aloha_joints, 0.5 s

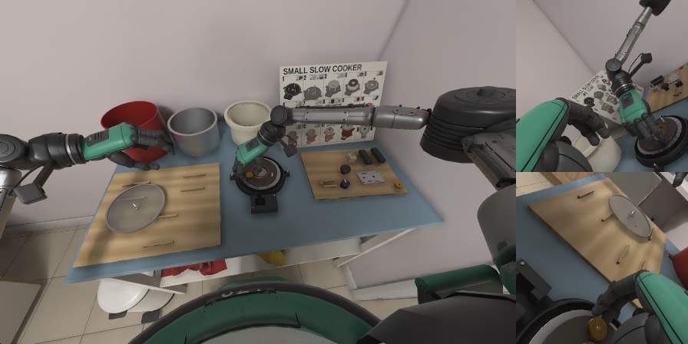R joints 86 38 -103 89 118 -50 -61, 457 -46 50, 0 -1 -100, -13 99 -1, 28, tips 15 25 124, 23 69 125, 7 69 125, -10 40 66, -21 39 59. L joints 8 42 5 115 104 -70 -54, 426 175 198, 20 -55 -81, -27 77 -58, 46, tips 15 -16 125, 24 -77 125, 6 -77 125, -10 -40 66, -21 -39 60. Torso joints 313. Base. Head -9 48. Camera 102 -12 513, 61 -10 -79, -16 -99 1
[0.134, 0.727, 0.094, 2.000, 1.823, -1.223, -0.938, 0.48, 0.015, -0.016, 0.125, 0.024, -0.077, 0.125, 0.006, -0.077, 0.125, -0.010, -0.040, 0.066, -0.021, -0.039, 0.060, 1.510, 0.656, -1.806, 1.553, 2.051, -0.865, -1.065, 0.30, 0.015, 0.025, 0.124, 0.023, 0.069, 0.125, 0.007, 0.069, 0.125, -0.010, 0.040, 0.066, -0.021, 0.039, 0.059, 0.313, 0.000, 0.000, 0.000, -0.158, 0.846]

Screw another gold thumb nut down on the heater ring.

[0.135, 0.727, 0.093, 2.002, 1.822, -1.222, -0.936, 0.48, 0.015, -0.016, 0.125, 0.024, -0.077, 0.125, 0.006, -0.076, 0.125, -0.010, -0.040, 0.066, -0.021, -0.039, 0.060, 1.438, 0.448, -1.690, 1.228, 2.140, -1.327, -1.661, 0.30, 0.015, 0.025, 0.124, 0.023, 0.069, 0.125, 0.007, 0.069, 0.125, -0.010, 0.040, 0.066, -0.021, 0.039, 0.060, 0.313, 0.000, 0.000, 0.000, -0.157, 0.846]
